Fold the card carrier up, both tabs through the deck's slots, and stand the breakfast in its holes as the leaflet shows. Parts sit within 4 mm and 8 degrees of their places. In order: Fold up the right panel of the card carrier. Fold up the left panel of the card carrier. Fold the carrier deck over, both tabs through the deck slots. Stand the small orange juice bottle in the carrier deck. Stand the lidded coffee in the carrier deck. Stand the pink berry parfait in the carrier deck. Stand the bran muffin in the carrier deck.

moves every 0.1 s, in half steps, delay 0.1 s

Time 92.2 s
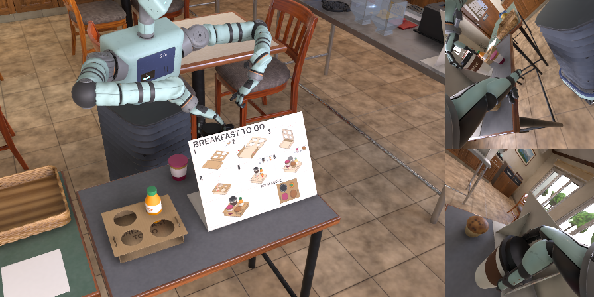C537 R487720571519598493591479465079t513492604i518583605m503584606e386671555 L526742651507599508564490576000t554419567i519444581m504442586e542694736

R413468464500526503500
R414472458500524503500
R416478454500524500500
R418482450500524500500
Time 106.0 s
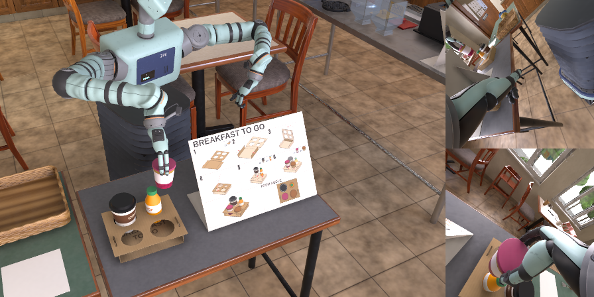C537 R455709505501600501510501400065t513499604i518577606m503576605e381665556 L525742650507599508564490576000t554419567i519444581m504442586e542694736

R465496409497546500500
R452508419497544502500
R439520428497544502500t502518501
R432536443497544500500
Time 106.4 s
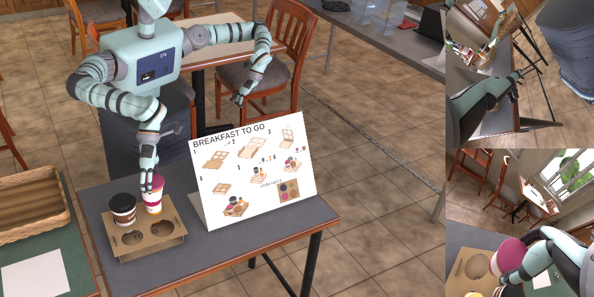C537 R445711486501600501476501403065t513499604i518577606m503576605e390668556 L525742650507599508564490576000t554419567i519444581m504442586e542694736

R431554461498544501500
R439568477497540502500
R452578487497534502500
R469570498498520501500
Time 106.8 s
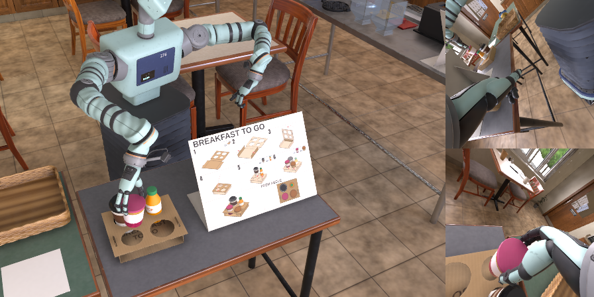C537 R433726480501600500448500415065t514499605i518577605m503576605e391675554 L525742650507599508564490576000t554419567i519444581m504442586e542694736

R484554502t499517500
R494526502
R497506502
R498496504
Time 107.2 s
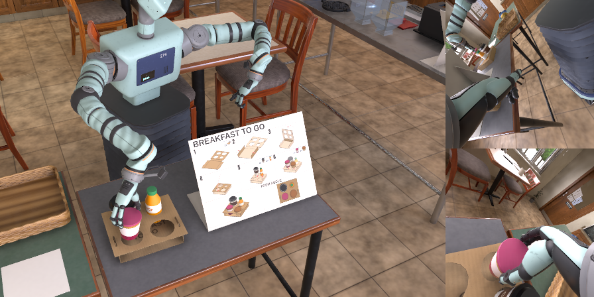C537 R431734479501600500446500416065t513499605i518577605m503576605e391679554 L525742650507599508564490576000t554419567i519444581m504442586e542694736

hold
hold
hold
hold
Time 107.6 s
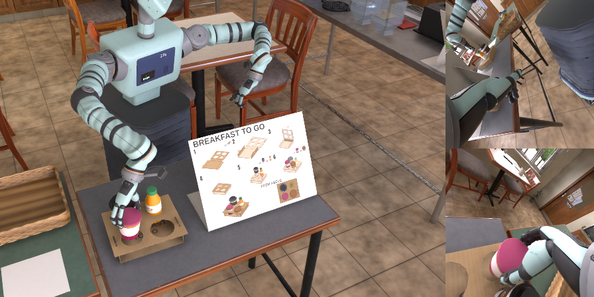C537 R431734480501600500446500416065t513499605i518577605m503576605e391679554 L525742650507599508564490576000t554419567i519444581m504442586e542694736

hold
R498494504
hold
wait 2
R496502505499502488500
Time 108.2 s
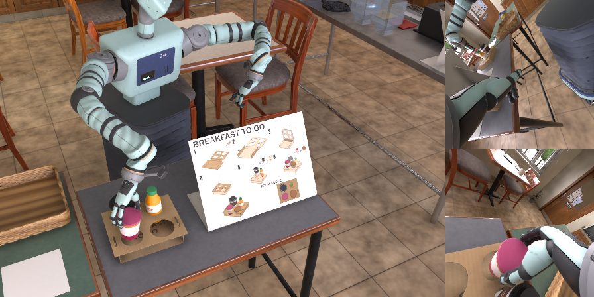C537 R431734480501600500446500416065t513499605i518577605m503576605e391679554 L525742650507599508564490576000t554419567i519444581m504442586e542694736

R493508505497502478500
R493512505497502482500
R495512503
R500510503
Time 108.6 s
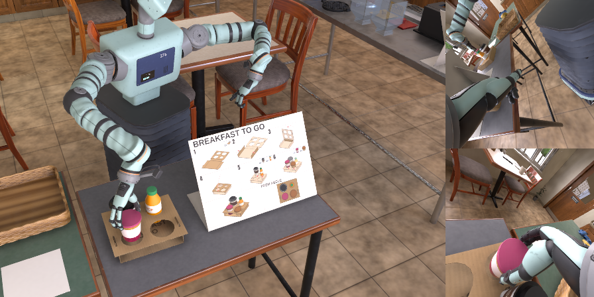C537 R430738480512599498445505417065t513499605i518577605m503576605e385680553 L525742650507599508564490576000t554419567i519444581m504442586e542694736

R501510502
hold
R498498504
hold
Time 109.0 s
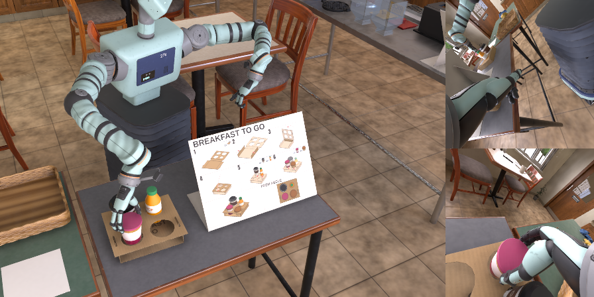C537 R431740480512599498445505417065t513499605i518577605m503576605e385681553 L525742650507599508564490576000t554419567i519444581m504442586e542694736

hold
R497510502
R497524502
R498528501498498501500
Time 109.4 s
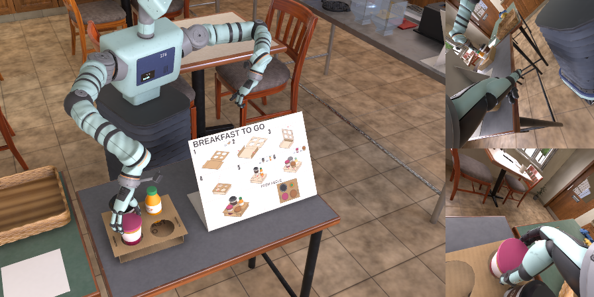C537 R430743480512599498445505417065t513499605i518577605m503576605e385683553 L525742650507599508564490576000t554419567i519444581m504442586e542694736

R498524501
R497518502500500500500
R498510504t502517500m501495500
R498504504
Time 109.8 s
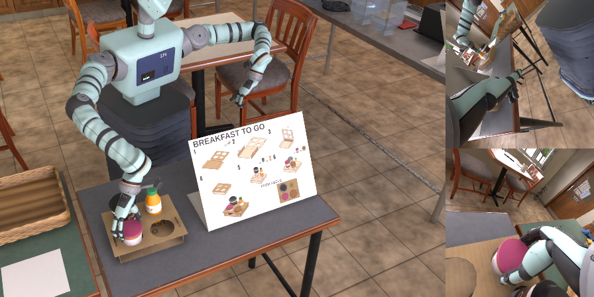C537 R430748480511599498445505416065t513499605i518577605m503576605e386686553 L525742650507599508564490576000t554419567i519444581m504442586e542694736

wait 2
Rt500512501i499492501m500496500
Rt500504500i500497500m500498500
R500496503t500499500i500501500m500501500
Rt500499500i500501500
Rt500499500i500502500m500502500
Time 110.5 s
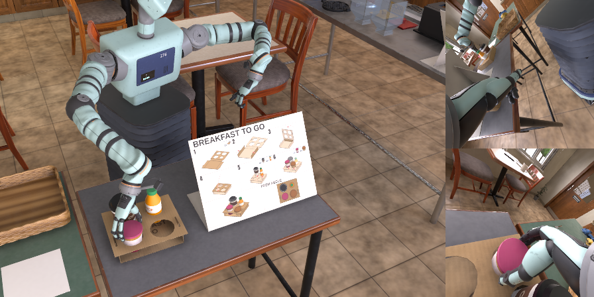C537 R430748480511599498445504416068t513497604i518579605m503577605e386686553 L525742650507599508564490576000t554419567i519444581m504442586e542694736

Rt500498500i500502500m500503500
Rt500495500i500505500m500508500
Rt500492499i500505500m500511500
Rt500495499i500505500
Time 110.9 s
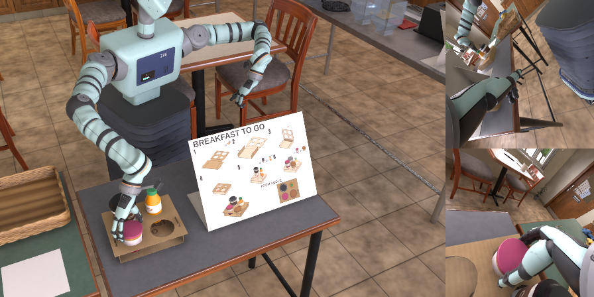C537 R430748480511599498445505416076t513494604i518583605m503582605e386686553 L525742650507599508564490576000t554419567i519444581m504442586e542694736

Ri500504499
Ri500503499
Rt499500500
hold
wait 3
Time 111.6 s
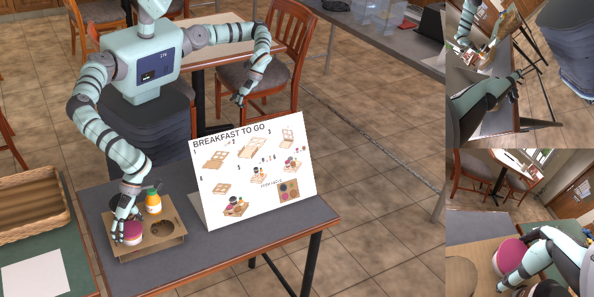C537 R430748480511599498445505416081t513490603i518586605m503589605e386686553 L525742650507599508564490576000t554419567i519444581m504442586e542694736

R498494501
R498486501
R500476503
R498466504
R498464501
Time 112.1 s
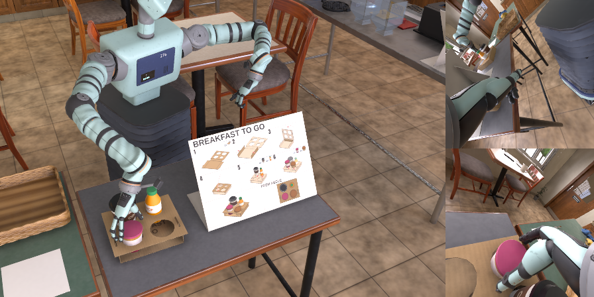C537 R430745480511599498445505416081t513490603i518586605m503589605e385684553 L525742650507599508564490576000t554419567i519444581m504442586e542694736

R498476501
hold
hold
hold
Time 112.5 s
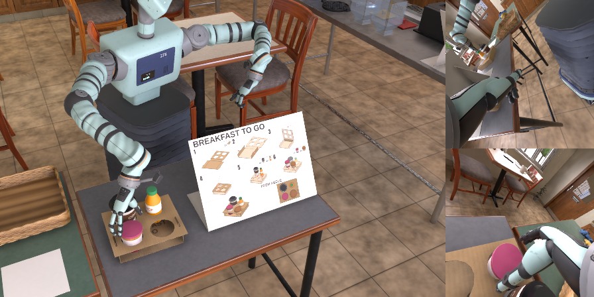C537 R430741480511599498445505416081t513490603i518586605m503589605e385682553 L525742651507599508564490576000t554419567i519444581m504442586e542694736

R506466513t500497499i500506498m501503499
R514436527t500492496i500511495m501507497
R527426552i500509496
R542428573i500506497
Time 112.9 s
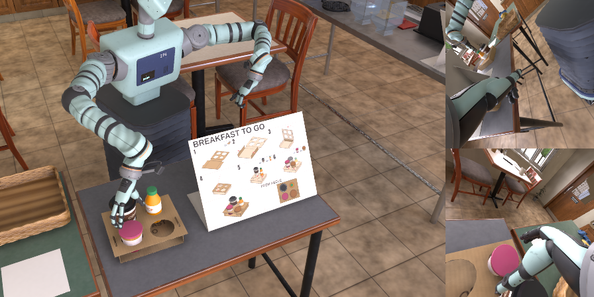C537 R434731486511599498445504416081t513485601i518593603m504594603e383676554 L525742650507599508564490576000t554419567i519444581m504442586e542694736

R550440587i500505497
R555454596t501500500i500504497
R558466599501494502500t500501500
R559474600501490502500t500501500
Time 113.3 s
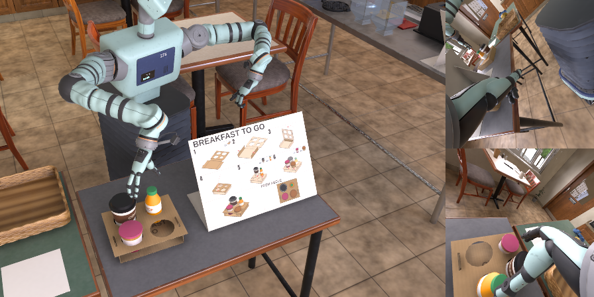C537 R445721506511599497447503415081t513483600i518594602m504596602e384667556 L525742651507599508564490576000t554419567i519444581m504442586e542694736

R558482603503486500500
R560488602501480502500
R562494601501476502500
R564500601501474502500
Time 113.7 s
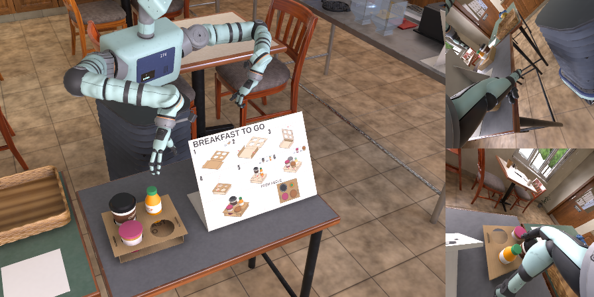C537 R459718528510599498459503409081t513484600i518594602m504596602e389663557 L525742651507599508564490576000t554419567i519444581m504442586e542694736

R565504599501472502500
R567506597500468503500
R570508595500464503500
R573510593501462502500e567516511
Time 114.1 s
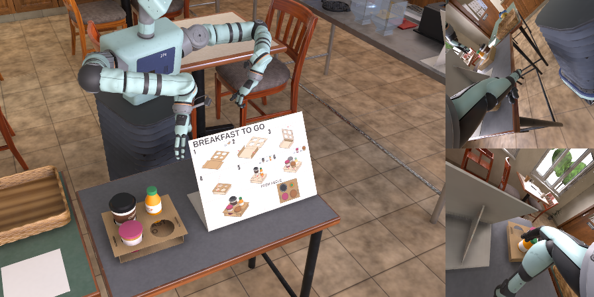C537 R474720549508600499482501402081t513484600i518594602m504596602e402661560 L525742651507599508564490576000t554419567i519444581m504442586e542694736

R574512587501460502500
R577516585500456503500
R581516580498452501500
R584516578498450501500
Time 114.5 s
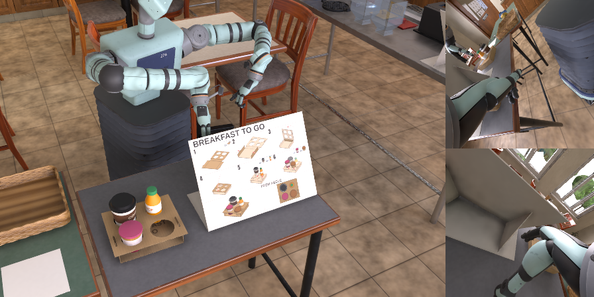C537 R491724568505600501515500401081t513484600i518594602m504596602e417664564 L526742651507599508564490576000t554419567i519444581m504442586e542694736

R585518572498446501500
R586520566498444501500
R587520561498444501500e556542527
R585520555498444501500
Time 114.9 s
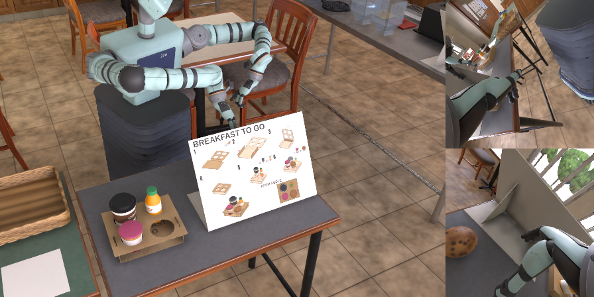C537 R511729584502600501554500416081t513484600i518594602m504596602e430670571 L526742651507599508564490576000t554419567i519444581m504442586e542694736

R581526545498444501500
R577532539498446501500
R558540527499460498500
R539544517500476497500
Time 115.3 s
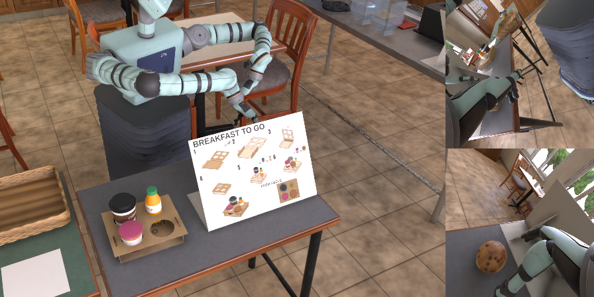C537 R527736593499600500581501441081t513484600i518594602m504596602e440679577 L526742651507599508564490576000t554419567i519444581m504442586e542694736

R517526507
R503508500
R496498498499500498500
hold
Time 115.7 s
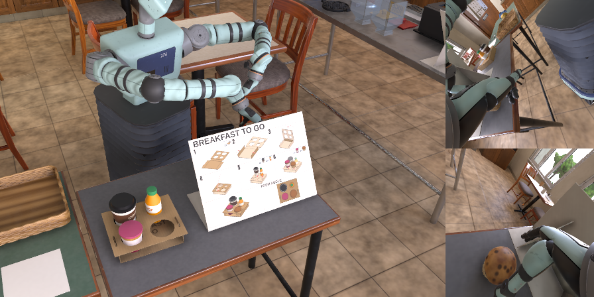C537 R530740594500600500584500445081t513484600i518595602m504596602e441682579 L526742651507599508564490576000t554419567i519444581m504442586e542694736

hold
hold
R496498498
R496498498
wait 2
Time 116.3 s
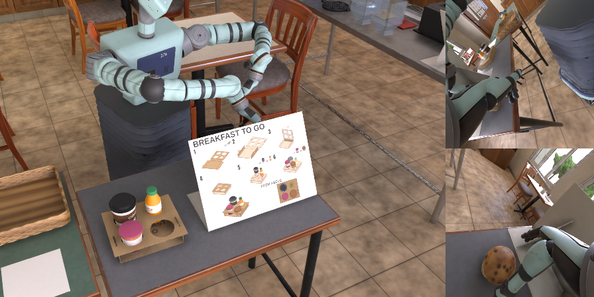C537 R530740594500600500583500445081t513484600i518595602m504596602e441682579 L526742651507599508564490576000t554419567i519444581m504442586e542694736

R497516500
R497536500502500499500
R497544500
R497546500
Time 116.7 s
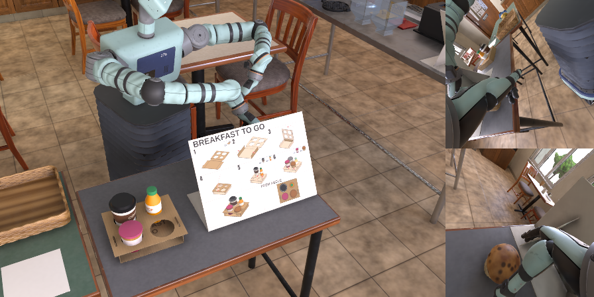C537 R530747594500600500583500445081t513484600i518595602m504596602e442687579 L526742651507599508564490576000t554419567i519444581m504442586e542694736

R498538501
R497526502
R496512501
hold
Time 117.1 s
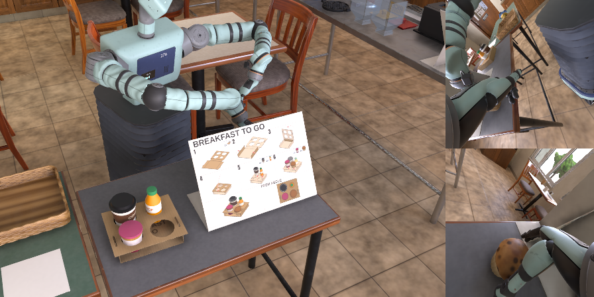C537 R530754594500600501583500445081t513484600i518595602m504596602e442691579 L526742651507599508564490576000t554419567i519444581m504442586e542694736

hold
Rt500502501i500493503m500496502
Rt500507504i500486504m500491503
Rt500510504i500483503m500487502
Rt500511503i500489501m500488501
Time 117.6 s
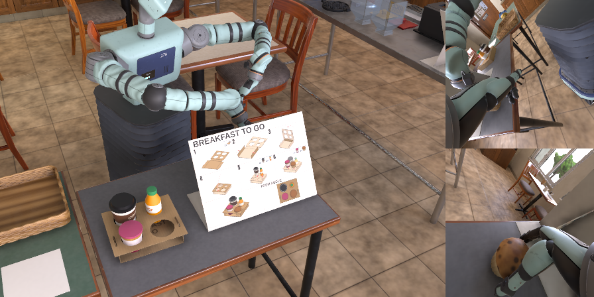C537 R530754594500600500583500445081t513489603i518583605m504588605e442691579 L526742651507599508564490576000t554419567i519444581m504442586e542694736

Rt500510502i500501500m500489501
Rt500499500i500499501m500500501
Rt500501500i500494501m500501500
Rt500504501i500492501m500499500
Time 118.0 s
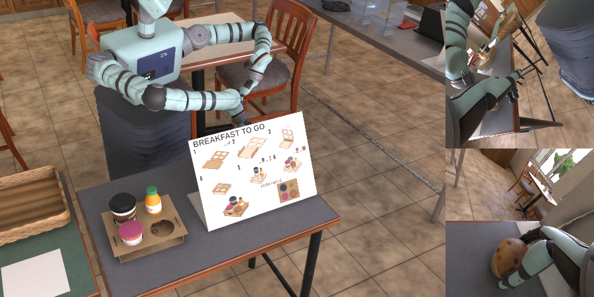C537 R530754594500600500583500445077t513492604i518580606m504583606e442691579 L526742651507599508564490576000t554419567i519444581m504442586e542694736

hold
Rt500511503i500492500m500494500
hold
Ri500492500
Rm500498500
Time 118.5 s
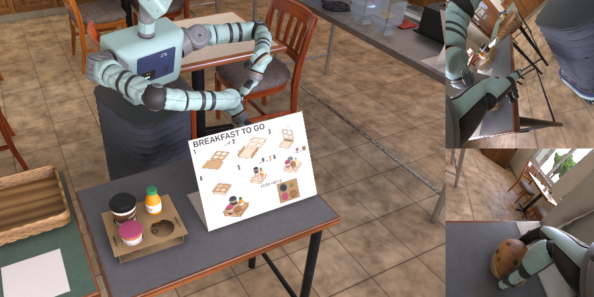C537 R530754594500600501583500445072t513493604i518577606m504578605e442691579 L526742651507599508564490576000t554419567i519444581m504442586e542694736

R497496500
R497482500e499502498
R494464499
R485442496
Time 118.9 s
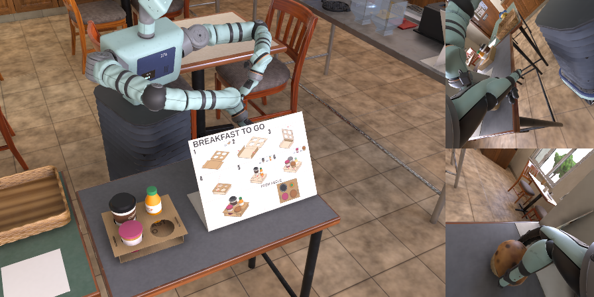C537 R529751593500600501583500445066t513497605i518574606m504577605e441689578 L526742651507599508564490576000t554419567i519444581m504442586e542694736

R473422492i499494500m500498500
R454422484t500504500i500497500m500498500
R437428473m500498500
R441448476t500495498i500506500
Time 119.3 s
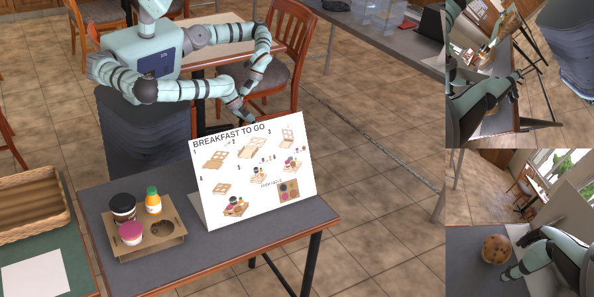C537 R522736591501600500584499445056t513504606i517569606m504576605e436681574 L526742651507599508564490576000t554419567i519444581m504442586e542694736

R469476488t500495498
R492494499t500497499
Rt500501499
Rt500499500i500502500
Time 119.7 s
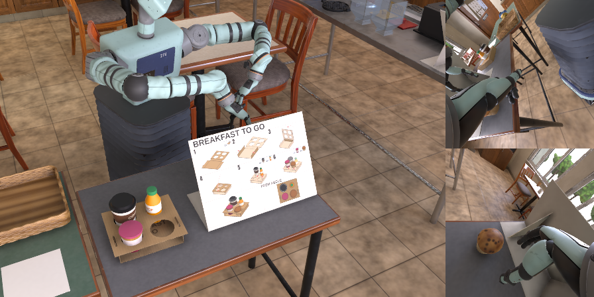C537 R517732588500600500584500445062t513501605i517575606m504575605e430676569 L526742651507599508564490576000t554419567i519444581m504442586e542694736

Rt500503500i500498500m500498500
Rt500499500i500503500m500504500
R498480501500496500500t500494500i500508500m500509500
R504458502500492500500t500488499i500513499m500515500
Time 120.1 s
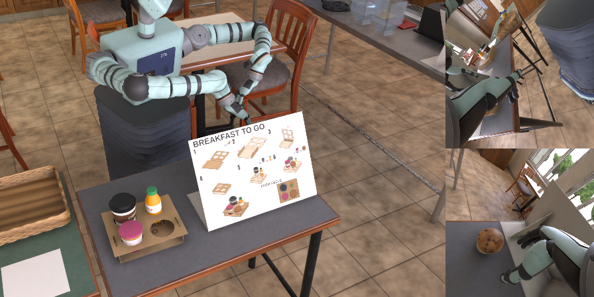C537 R517731588500600501584500446066t513500605i517578606m504578605e430675569 L525742651507599508564490576000t554419567i519444581m504442586e542694736

R527460510500486500500t500484495i500516495m500517497
R555482522500478500500t500487495i500512495m500513496
R562518522499476498500t500492496i500507496
R554554518499476498500i500507496
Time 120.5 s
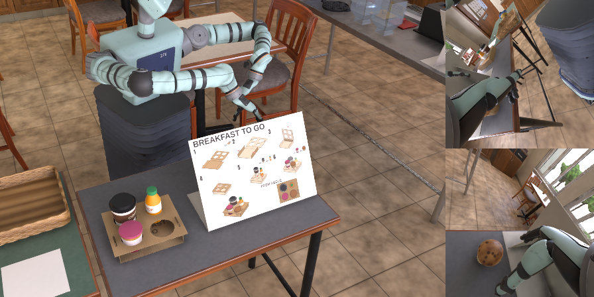C537 R527728592500600500591501459081t513484600i517591603m504595602e436676574 L526742651507599508564490576000t554419567i519444581m504442586e542694736

R533564511499480498500
R512556506499488498500i501505497
R500534503500494497500
hold
